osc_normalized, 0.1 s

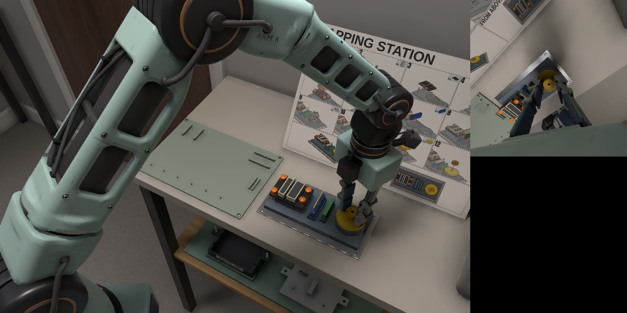R 279 -465 62, 0 1 -100, -87 -50 -1, 30. Base. Camera -205 -255 775, 67 1 -74, -5 -100 -6

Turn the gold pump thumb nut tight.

[0.002, -0.003, 0.000, -0.004, 0.002, 0.312, 0.56, 0.000, 0.000, 0.000]
